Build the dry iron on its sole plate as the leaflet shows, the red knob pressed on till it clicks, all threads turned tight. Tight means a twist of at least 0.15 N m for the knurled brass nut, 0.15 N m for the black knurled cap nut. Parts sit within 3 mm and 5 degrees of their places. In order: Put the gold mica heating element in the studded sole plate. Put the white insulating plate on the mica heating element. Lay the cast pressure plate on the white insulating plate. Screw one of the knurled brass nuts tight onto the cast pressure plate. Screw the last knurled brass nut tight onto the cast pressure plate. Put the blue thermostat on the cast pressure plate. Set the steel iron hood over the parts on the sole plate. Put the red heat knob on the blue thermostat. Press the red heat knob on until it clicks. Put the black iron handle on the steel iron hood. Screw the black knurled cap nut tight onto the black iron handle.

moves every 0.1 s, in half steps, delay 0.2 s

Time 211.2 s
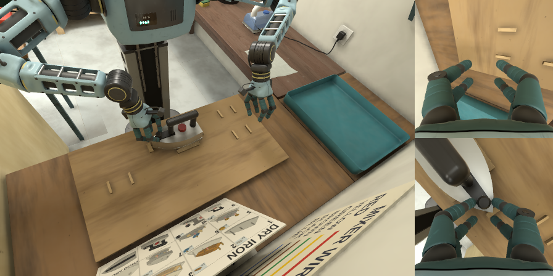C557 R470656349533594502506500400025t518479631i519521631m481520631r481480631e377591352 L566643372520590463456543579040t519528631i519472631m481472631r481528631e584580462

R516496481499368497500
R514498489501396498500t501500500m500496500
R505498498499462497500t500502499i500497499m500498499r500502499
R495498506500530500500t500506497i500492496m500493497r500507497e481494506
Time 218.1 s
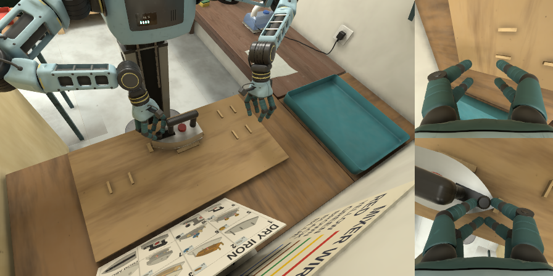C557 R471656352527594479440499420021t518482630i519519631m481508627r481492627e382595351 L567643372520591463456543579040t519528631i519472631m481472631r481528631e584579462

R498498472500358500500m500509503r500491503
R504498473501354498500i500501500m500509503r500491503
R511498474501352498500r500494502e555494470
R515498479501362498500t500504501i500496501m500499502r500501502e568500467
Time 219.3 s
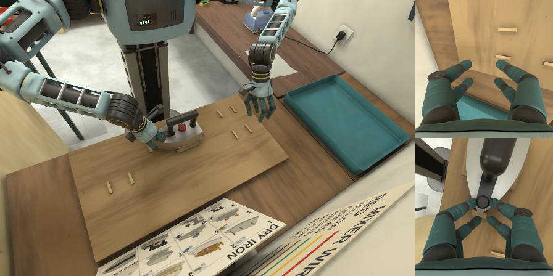C557 R472656346526594522565500424017t518482630i519516630m481511629r481490628e383590349 L567643372520591463456543579040t519528631i519472631m481472631r481528631e584579462

R500498531501640498500t500510497i500485494
R504498529501634498500e520516492
R508498524501622498500i500485494
R509498518501594498500t500504498i500492497m500498499r500502499
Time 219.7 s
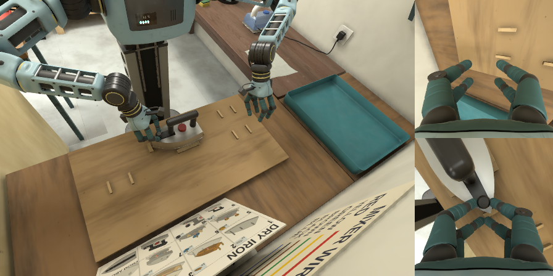C557 R470656350533594493480499402016t518484630i519516630m481507627r481494627e378591352 L566643372520590463456543579040t519528631i519472631m481472631r481528631e584579462

R506498510501556498500t500501500i500501500m500499500r500500501
Rt500498500i500502500m500502500r500498500
R499498502500508500500t500496500i500503500m500504500r500496500
hold
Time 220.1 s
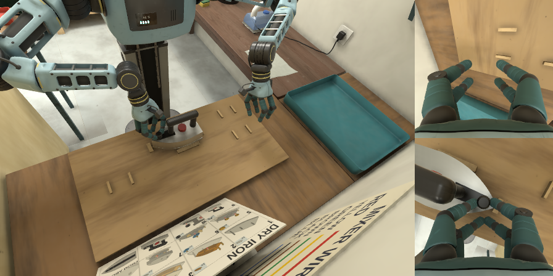C557 R471656352526594478436500423017t518483630i519517631m481507627r481494627e383594350 L567643372520591463456543579040t519528631i519472631m481472631r481528631e584579462

hold
Rm500506502r500493502
Rm500508503r500491503
R499498502500494500500i500501501m500508503r500491503
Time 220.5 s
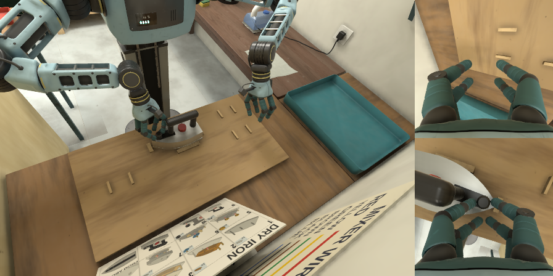C557 R471656352525594477433500425024t518479630i519520631m481511627r481490627e383594350 L567643372520590463456543579040t519528631i519472631m481472631r481528631e584579462

R496498498500470500500i500501500m500506502
R493498492500438500500r500496501
R490498484500402500500t501500501
R489500477498376499500
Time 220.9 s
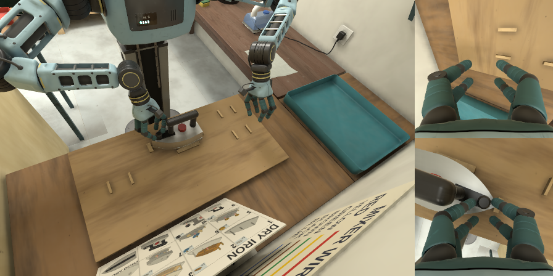C557 R472656352526594478437500422025t518479630i519520631m481518630r481482630e383594350 L567643372520590463456543579040t519528631i519472631m481472631r481528631e584579462

R494498472499362497500m500501500
R501498471499356497500
R509498473501352498500
R514498476501354498500t500505499i500496500m500496500r500504500
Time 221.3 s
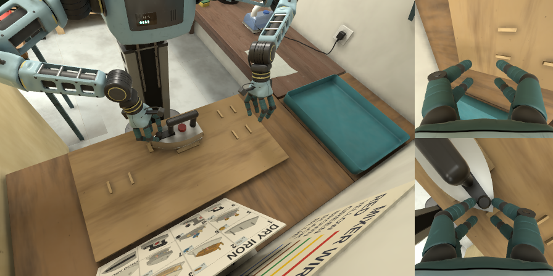C557 R470656349533594498495500400025t519479631i519521631m481520631r481480631e377590352 L566643372520590463456543579040t519528631i519472631m481472631r481528631e584579462

R518498482501368498500
R514496489499396497500t500502499m500496500r500504500
R504498500498462499500t500502500m500499500r500501500e526496488
R494498508498530499500t500505498i500494498m500494498r500506498
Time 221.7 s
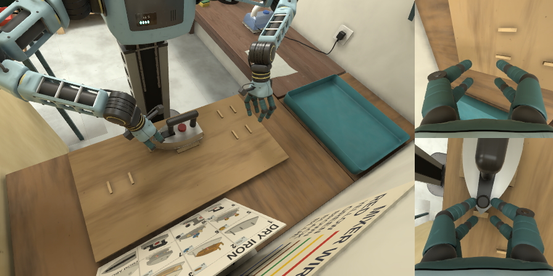C557 R472656345522594527576500435020t519481631i519518631m481518631r481483631e388591347 L567643372520591463456543579040t519528631i519472631m481472631r481528631e584579462

R486500515500590500500t500509496i500488495m500488495r500511495
R481498520500620500500t500511496i500486494m500487494r500513494
R485498526500636500500t500511497i500486495m500489496r500511496
R490498529500640500500m500495498r500506498
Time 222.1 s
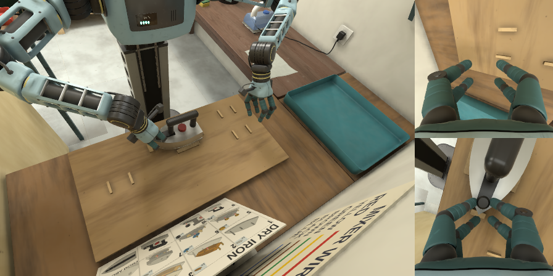C557 R472656346524594524571500430017t519483630i519516630m481512629r481488629e385589348 L567643372520591463456543579040t519528631i519472631m481472631r481528631e584580462

R496498530501640498500r500504499
R502498528502638496500i500485494
R507498526502628496500
R509498522501610498500t500507498i500488496m500497499r500503499
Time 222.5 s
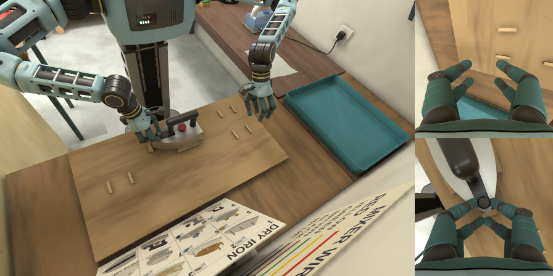C557 R470656349533594499500499400016t519484630i519517630m481506627r481494627e377589352 L567643372520590463456543579040t519528631i519472631m481472631r481528631e584580462

R506498514501574498500t500502500i500496499m500499500r500501500e541516485
R504498506500536500500t500499500i500501500m500501500r500499500e521502488
R496498498500486500500t500497500i500503500m500503500r500497500
R493500492500442500500t500496500i500503500m500504500r500496500
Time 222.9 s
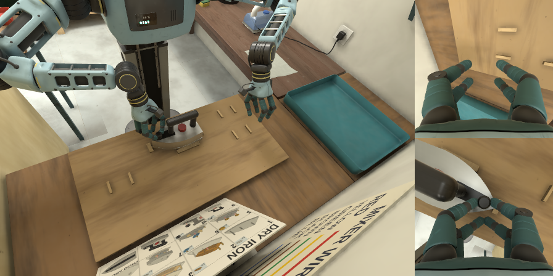C557 R471656352527594479439500421017t519484631i519517631m481507627r481493627e382594350 L567643372520591463456542579040t519528631i519472631m481472631r481528631e584580462

R490500484500402500500t500497500m500503500
R491500478500374500500i500501500m500505501r500494501
R494498472500360500500m500507503r500492503
R501498471501356498500m500508503r500492503
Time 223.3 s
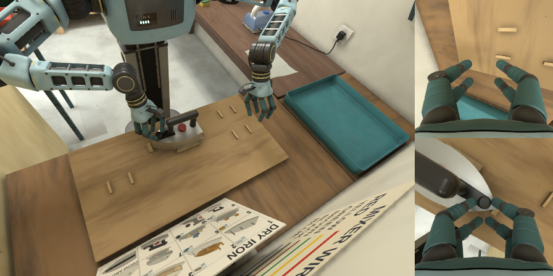C557 R471656351532594488466500406024t519480631i519520631m481510627r481490627e378590352 L566643372520590463456543579040t519528631i519472631m481472631r481528631e584579462

R509498473499354497500m500507502r500494502
R514498476499356497500t500505500i500495500m500500502r500501502
R516496481499370497500m500498501r500502501
R514496489501398498500t500501500i500499500m500501500r500499500
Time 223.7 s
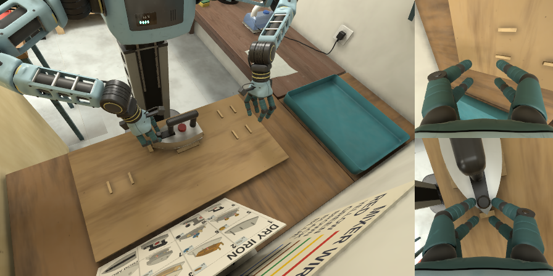C557 R471656347530594516547500412024t519480631i519520631m481518630r481482630e382589349 L566643372520590463456543579040t519528631i519472631m481472631r481528631e584579462

R505498498500462500500t500503498i500496498m500496498r500504498
R495498506500530500500t500507497i500490496m500490496r500510496
R486498515500588500500t500510496i500486494m500486494r500514494
R481498520500620500500t500508497i500490496m500492497r500508497
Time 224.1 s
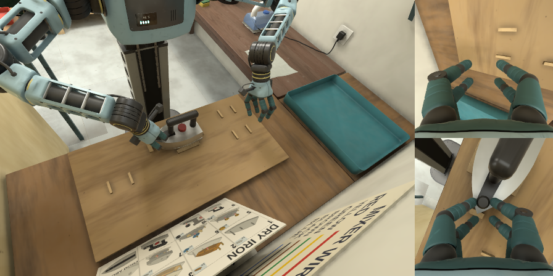C557 R473656345519594529584500446019t519481631i519517631m481517630r481483630e389590346 L567643372520591463456543579040t519528631i519472631m481472631r481528631e584579462

R485498526500634500500t500509497i500488496m500495498r500505498e442488527
R490498529500640500500t500510497i500487495m500496499r500504499
R496498531501642498500i500486495m500495499r500505499
R501498530501640498500
